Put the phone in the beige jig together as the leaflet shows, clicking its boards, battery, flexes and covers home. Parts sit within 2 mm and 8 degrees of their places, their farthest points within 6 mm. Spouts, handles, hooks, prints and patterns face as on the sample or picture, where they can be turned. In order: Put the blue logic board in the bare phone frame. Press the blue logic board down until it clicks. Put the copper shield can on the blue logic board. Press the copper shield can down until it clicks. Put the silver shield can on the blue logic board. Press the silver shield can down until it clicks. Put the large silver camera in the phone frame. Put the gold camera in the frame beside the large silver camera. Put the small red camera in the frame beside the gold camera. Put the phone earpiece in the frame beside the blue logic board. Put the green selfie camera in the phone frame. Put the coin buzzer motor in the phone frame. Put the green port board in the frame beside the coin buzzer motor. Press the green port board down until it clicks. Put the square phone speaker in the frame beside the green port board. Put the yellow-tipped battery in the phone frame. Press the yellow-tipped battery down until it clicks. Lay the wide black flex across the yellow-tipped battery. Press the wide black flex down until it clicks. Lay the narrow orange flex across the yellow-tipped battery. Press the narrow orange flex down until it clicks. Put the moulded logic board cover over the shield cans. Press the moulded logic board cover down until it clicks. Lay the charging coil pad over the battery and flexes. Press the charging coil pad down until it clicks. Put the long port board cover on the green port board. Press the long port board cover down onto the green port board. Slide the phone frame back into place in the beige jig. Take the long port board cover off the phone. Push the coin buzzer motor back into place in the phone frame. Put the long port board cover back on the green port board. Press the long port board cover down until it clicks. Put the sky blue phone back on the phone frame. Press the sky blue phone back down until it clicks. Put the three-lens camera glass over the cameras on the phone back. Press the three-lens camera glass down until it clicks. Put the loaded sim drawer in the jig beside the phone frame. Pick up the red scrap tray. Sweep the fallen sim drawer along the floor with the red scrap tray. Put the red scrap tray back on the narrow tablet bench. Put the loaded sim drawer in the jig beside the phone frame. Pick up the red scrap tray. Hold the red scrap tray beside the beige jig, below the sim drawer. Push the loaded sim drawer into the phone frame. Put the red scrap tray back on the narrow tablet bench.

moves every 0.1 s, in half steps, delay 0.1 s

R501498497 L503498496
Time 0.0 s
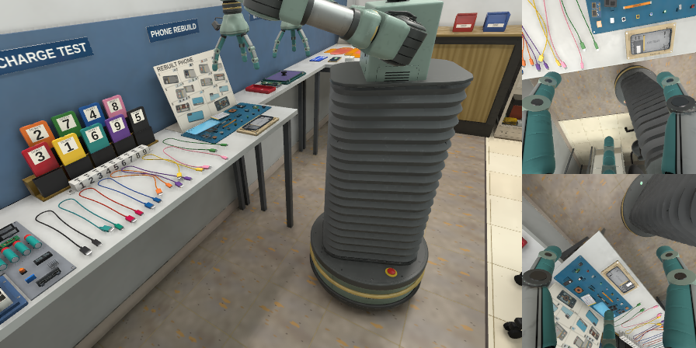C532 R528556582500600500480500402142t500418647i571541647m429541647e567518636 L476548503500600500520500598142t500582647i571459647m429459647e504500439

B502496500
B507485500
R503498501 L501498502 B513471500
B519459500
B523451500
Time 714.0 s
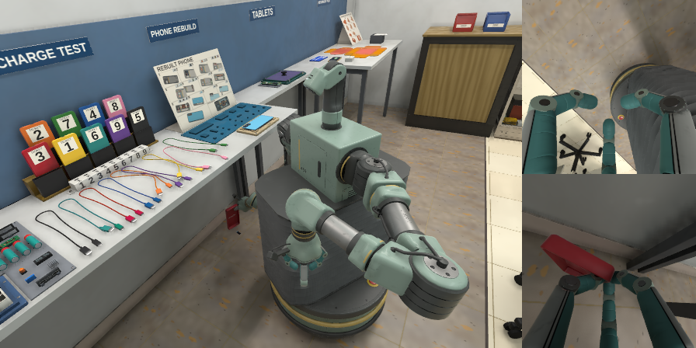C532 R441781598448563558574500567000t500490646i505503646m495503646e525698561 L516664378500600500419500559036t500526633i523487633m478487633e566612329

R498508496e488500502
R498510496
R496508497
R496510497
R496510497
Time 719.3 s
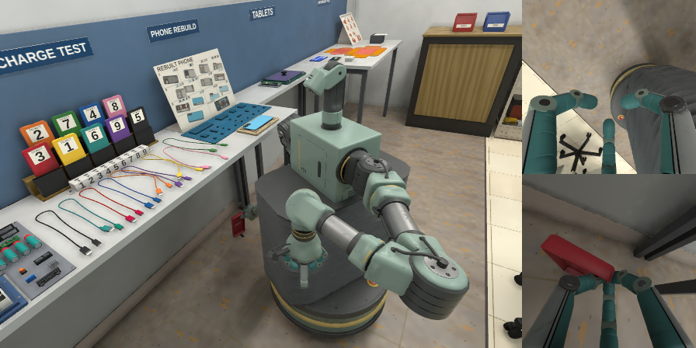C532 R450788586448563558574500567000t500490646i505503645m495503646e530701554 L516664378500600500419500559036t500526633i523487633m478487633e566612329

Rt500516491i482489486m520489485
hold
hold
hold
R500500500
R499500498
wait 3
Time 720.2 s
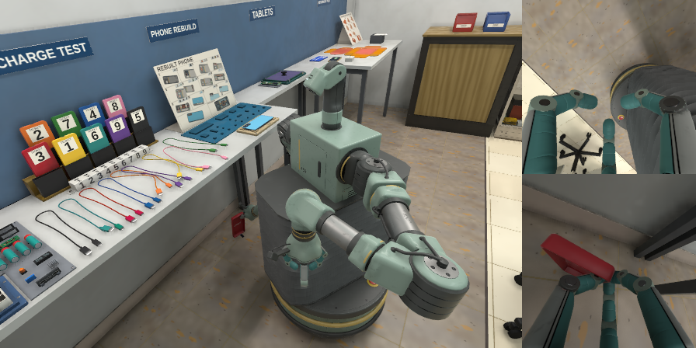C532 R450788586448563558574500567000t500490646i505503646m495503646e530701554 L516664378500600500419500559036t500526633i523487633m478487633e566612329

B500501500
B497508500
B492520500
Ri480488485m521488484 B486534500
Rt500519489i478487482m524486481 B481545500
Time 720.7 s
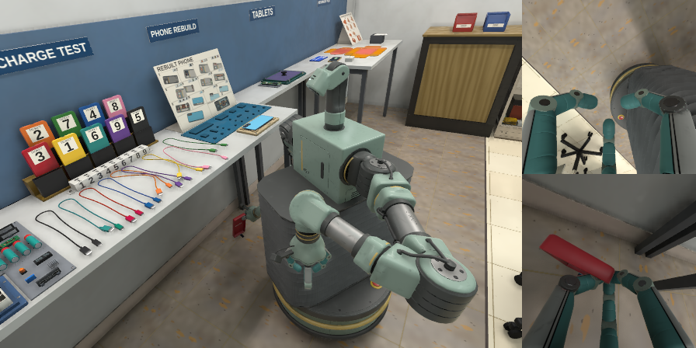C532 R454788582448563558574500567000t500489646i505503646m495503646e533701551 L520664375500600500419500559036t500526633i523487633m478487633e569612327

Rt500516491i481489486m520488485 B479552500
B478554500
B479551500
B482544500
B487533500
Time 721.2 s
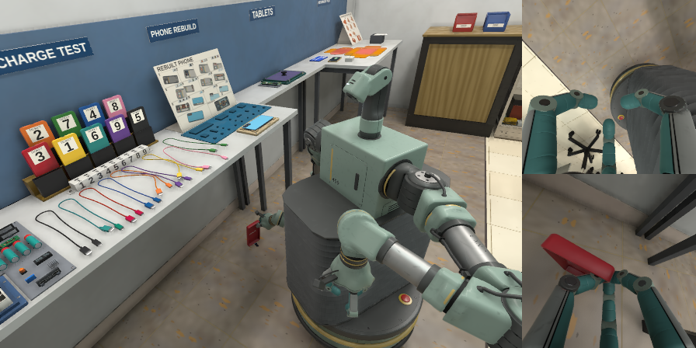C532 R476788563448562558574500567000t500489646i505503646m495503646e554701533 L543665355499600500419499559036t500526633i523487633m478487633e591612308

B493519500
hold
Rt500518489i479488483m523487482
Rt500520488i476486481m525486480
Rt500522487i474485478m527484477
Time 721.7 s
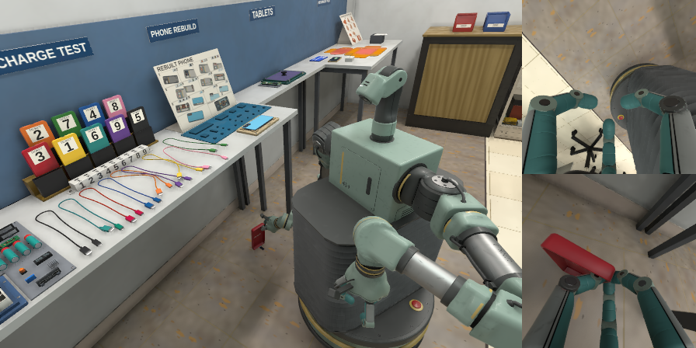C532 R481788558448563558574500567000t500490646i505503646m495503646e562701526 L548664351500600500419500559036t500526633i523487633m478487633e598612302

hold
Rt500522486
hold
hold
R505498497
R511498492
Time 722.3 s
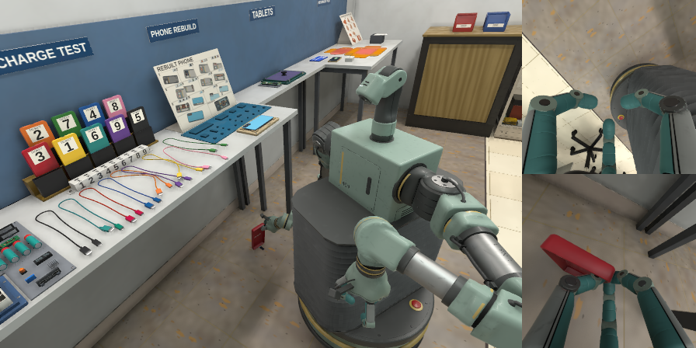C532 R482788558448563558574500567000t500490646i505503645m495503646e562701526 L548664350500600500419500559036t500526633i523487633m478487633e598612302

R516498487
R518498483
R523498480
R527498478
R529498475
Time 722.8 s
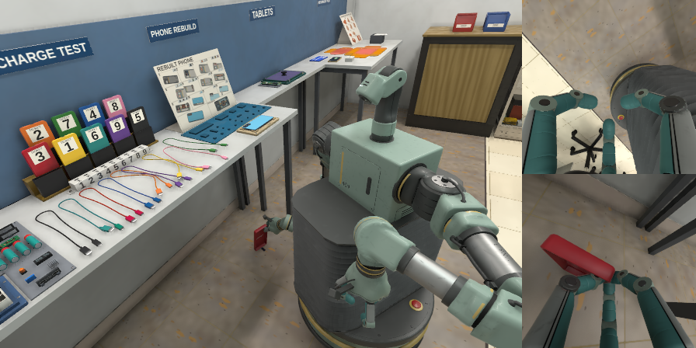C532 R486788555448563558574500567000t500490646i505503645m495503646e565701525 L548664350500600500419500559036t500526633i523487633m478487633e598612302

R531498474t500519488i477486481m525486480
R534498470t500515491i482489486m520488485
R536498471
R536498471
R537498468
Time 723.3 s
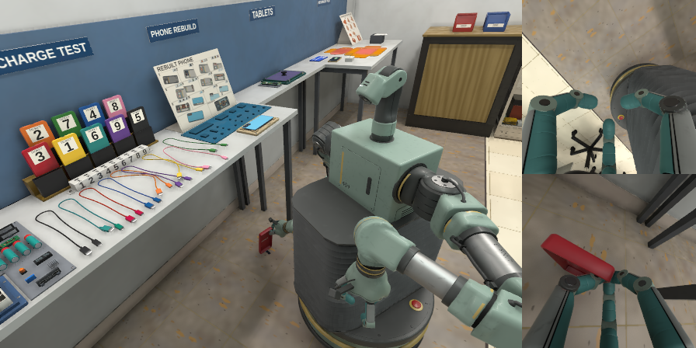C532 R494788548448563558574500567000t500490646i505503646m495503646e573701522 L548664350500600500419500559036t500526633i523487633m478487633e598612302

R537498468
R539500467
R537498468
R536498469t500518489i479487483m523487482
R535498472t500520488i476486481m525486479
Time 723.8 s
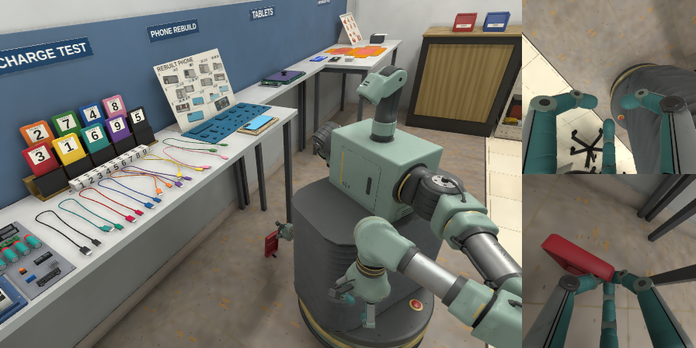C532 R502788541448563558574500567000t500490646i505503646m495503646e580701518 L548664350500600500419500559036t500526633i523487633m478487633e598612302

R533500473t500522486i474485478m527484476
R531500474
R530500476t500517491i480488485m521488484
R527498478t500516491i482489486m520488485
R522498481e520498482
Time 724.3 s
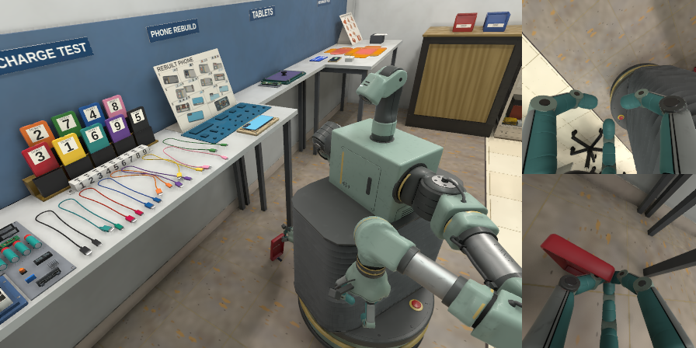C532 R510788534448563558574500567000t500490646i505503646m495503646e586700514 L548664350500600500419500559036t500526633i523487633m478487633e598612302

R518498483
R514498488
hold
R504498498
R498494501
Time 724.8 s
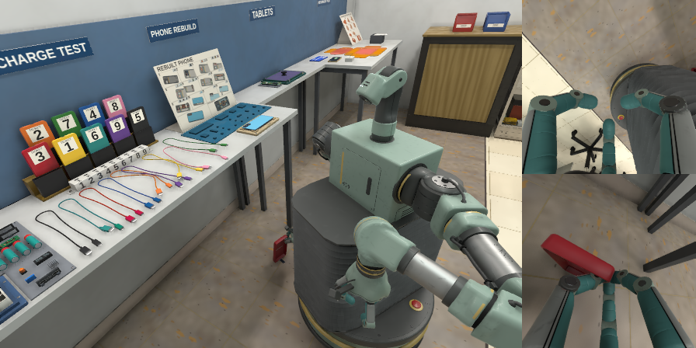C532 R513788531448563558574500567000t500489646i505503646m495503646e590699511 L548664350500600500419500559036t500526633i523487633m478487633e598613302

R497488504
R494484506
R494480506i481489486
R497472506
R499462510
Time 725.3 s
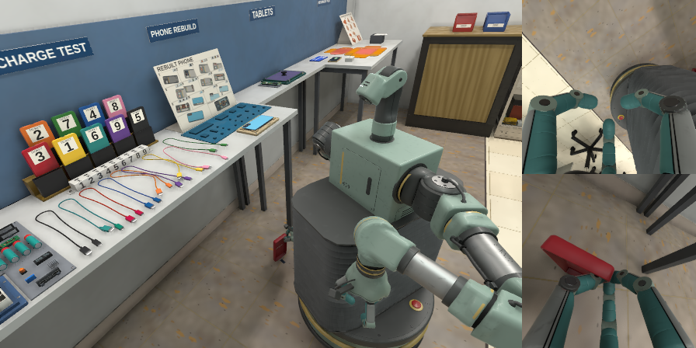C532 R512785532448563558574500567000t500489646i505503646m495503646e590699512 L548664350500600500419500559036t500526633i523487633m478487633e598613302

R501448515
R503440519i480488485m521488484
R504440516t500519489i478487482m524486481
R503450514t500521487i475486479m526485478
R502470508t500522486i474485478m527484477
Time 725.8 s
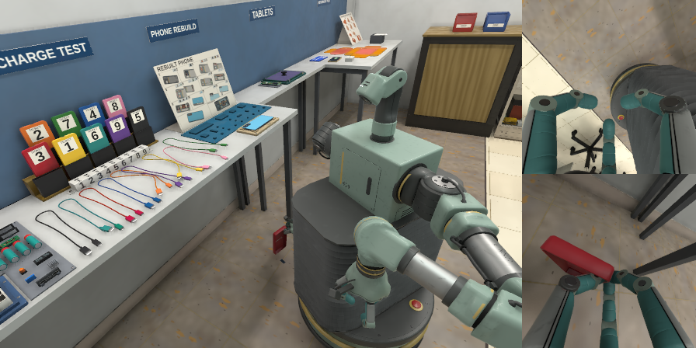C532 R513773535448563558574500567000t500490646i505503645m495503646e597694517 L548664350500600500419500559036t500526633i523487633m478487633e598613302

R500486504
hold
hold
hold
L500510496
L496524489
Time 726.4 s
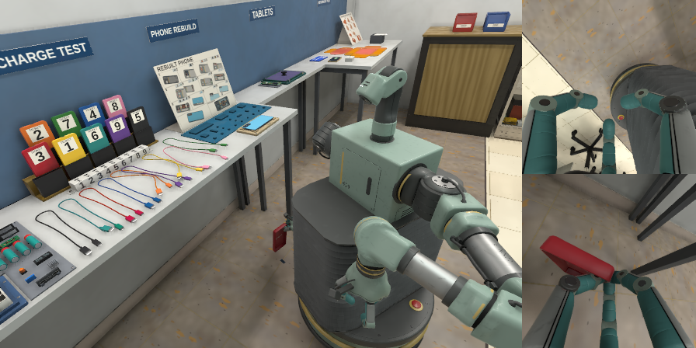C532 R513770536448563558574500567000t500490646i505503645m495503646e598692518 L548664350500600500419500559036t500526633i523487633m478487633e598613302

L494544481
L491558475
L489572472
L490580469
L491584471
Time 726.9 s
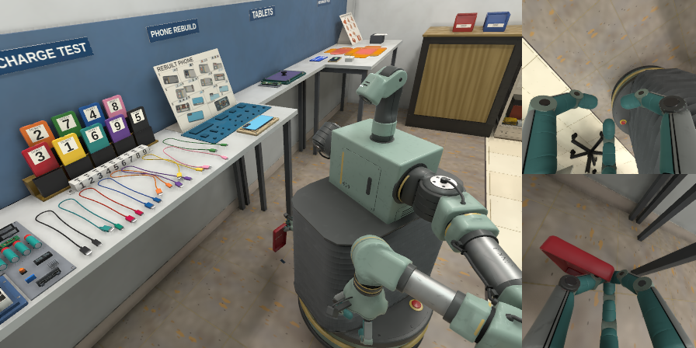C532 R513770536448563558574500567000t500490646i505503645m495503646e598692518 L546676346500600500419500559036t500526633i523487633m478487633e601618302

L493586474
L493586483
L497586490
L498586496
L502588499
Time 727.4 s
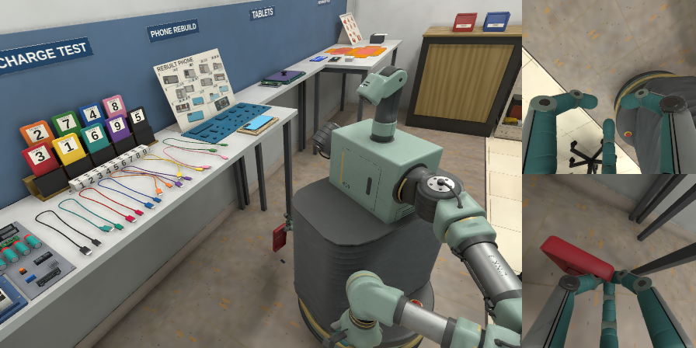C532 R513770536448563558574500567000t500490646i505503645m495503646e598692518 L544696340500600500419500559036t500526633i523487633m478487633e602627302

L503588501
L504590503
L502590504
L504590503
L504590503e486542512
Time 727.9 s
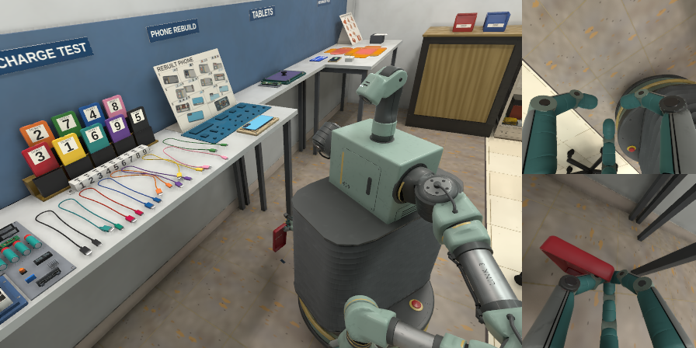C532 R513770536448563558574500567000t500490646i505503645m495503646e598692518 L545718340500600500419500559036t500526633i523487633m478487633e601638304

L505590504e484542513
L505590504
L507592505500500500500
L506590503
L506590503
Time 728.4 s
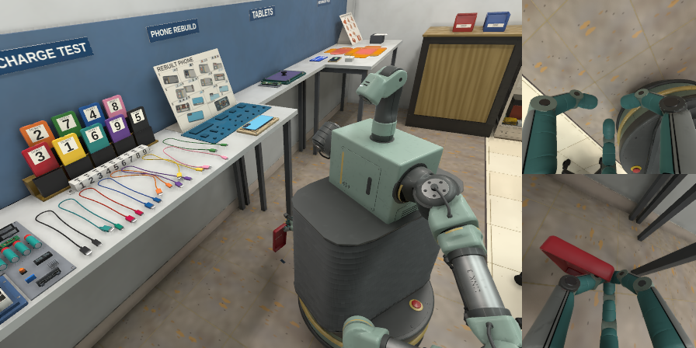C532 R513770536448563558574500567000t500490646i505503645m495503646e598692518 L546740341500600500419500559036t500526633i523487633m478487633e598648307

L506588503
L509586504
L510584506
L510584506
L516584507
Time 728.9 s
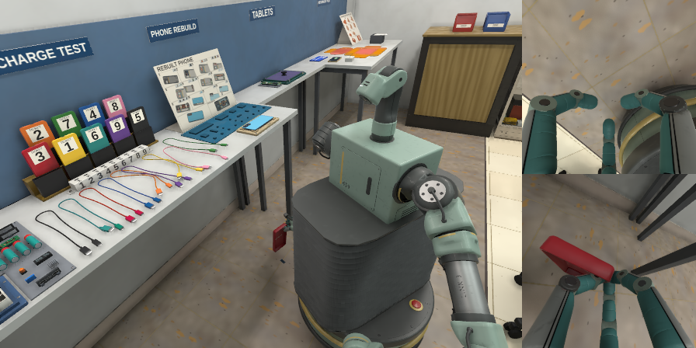C532 R513770536448563558574500567000t500490646i505503645m495503646e598692518 L547762342500600501419500559036t500526633i523487633m478487633e595660312

L521582509
L528580514
L535580515
L542580518
L545578519
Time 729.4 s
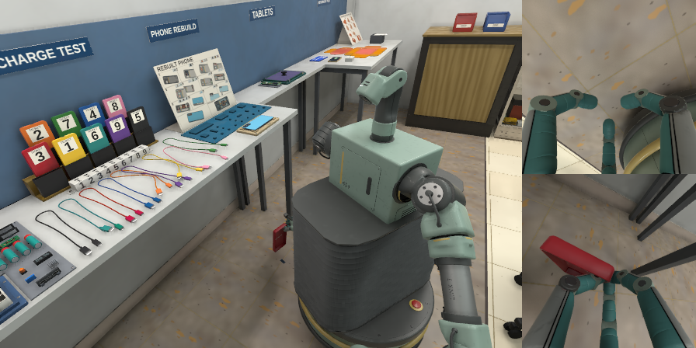C532 R513770536448563558574500567000t500490646i505503645m495503646e598692518 L553782344500600501419500559036t500526633i523487633m478487633e595672320

L545572519
L542564518
L535550515
L525536512
L515518506
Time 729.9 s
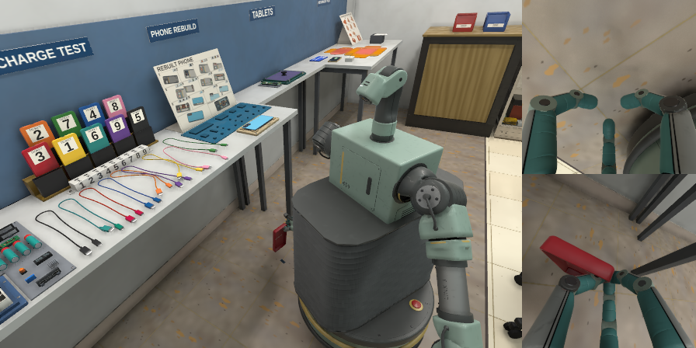C532 R513770536448563558574500567000t500490646i505503645m495503646e598692518 L563799348500600501419500559036t500526633i523487633m478487633e598682328

Le495502503
hold
hold
hold
hold
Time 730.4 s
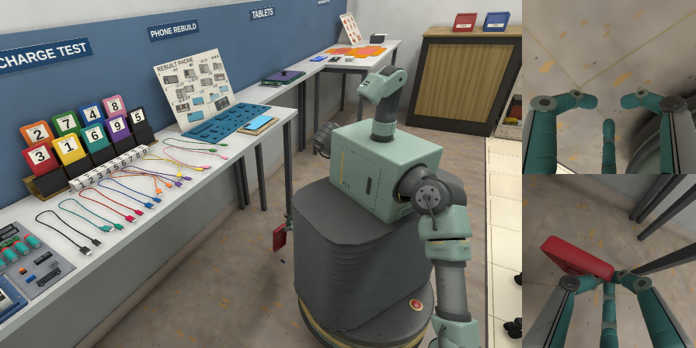C532 R513770536448563558574500567000t500490646i505503645m495503646e598692518 L564801349500600500419500559036t500526633i523487633m478487633e598684330

hold
hold
L498498501
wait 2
B500500498
B499499490
L500496500 B498497479
L500496500 B497496468
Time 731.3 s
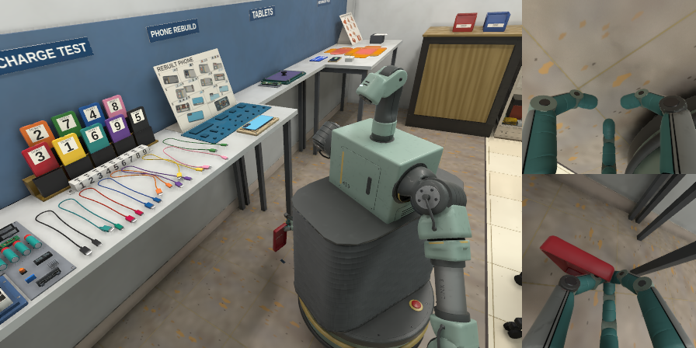C532 R513770537448563558575500567000t500490646i505503645m495503646e599692518 L564801349500600500419500559036t500526633i523487633m478487633e597684330

B496495458
B495494448
B494492440
B493492433
B492491427
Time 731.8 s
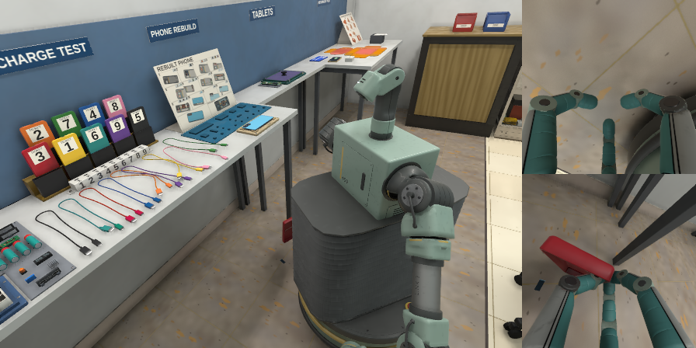C532 R531770552459563566585500553000t500490646i505503645m495503646e612692519 L548801358500600500430500572036t500526633i523487633m478487633e578684333

B492491423
B492490420
B492491419
B492491419
B492491422
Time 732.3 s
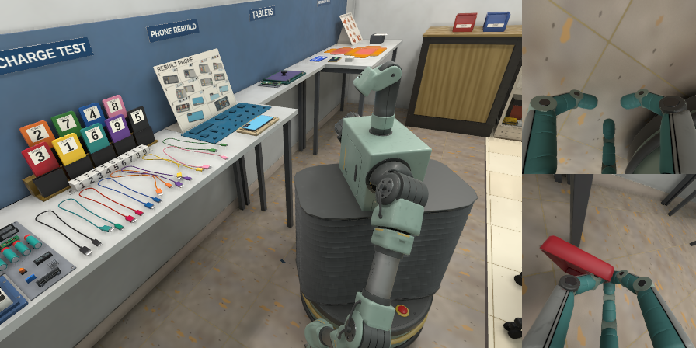C532 R565770569479563575596500527000t500490646i505503645m495503646e633692515 L527801379500600500454500589036t500526633i523487633m478487633e549684347

B492491426
B493491431
B494492437
B495493445
B495495454
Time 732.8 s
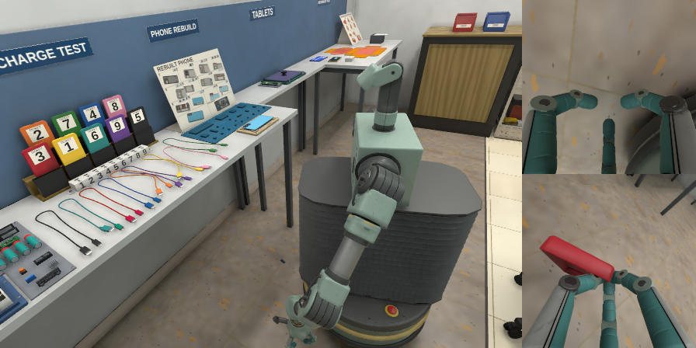C532 R597770576498563578600500502000t500490646i505503645m495503646e652692506 L514801401500600500477500597036t500526633i523487633m478487633e526684366

B496496464
B497497475
B499498486
B501498493
B504495490
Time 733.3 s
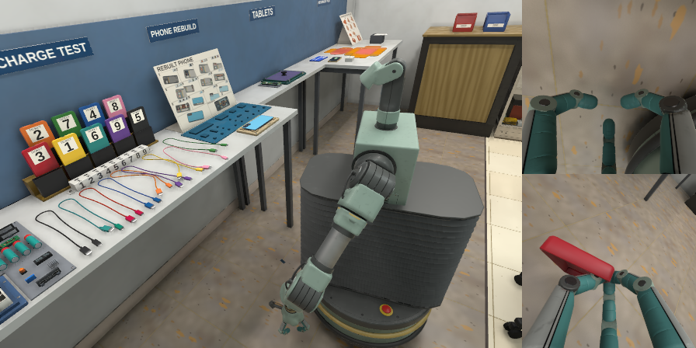C532 R616770577509563577599500488000t500490646i505503645m495503646e659692501 L510801415500600500490500600036t500526633i523487633m478487633e517684377

B508490478
B512484464
B516479452
B519474442
B522470434
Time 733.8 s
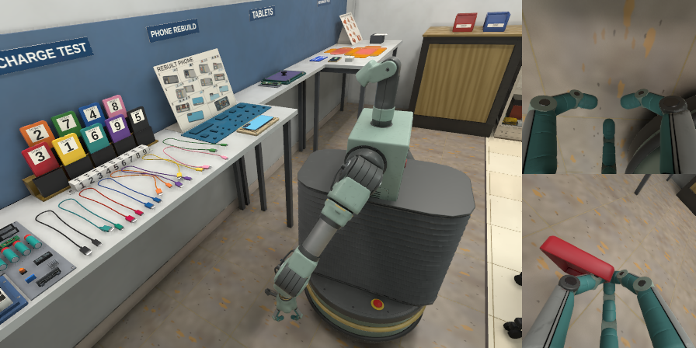C532 R626770582517563576598500478000t500490646i505503645m495503646e661692502 L503801432500600500501500600036t500526633i523487633m478487633e507684393

B523467428
B524465424
B525464423
B525464423
B524466426
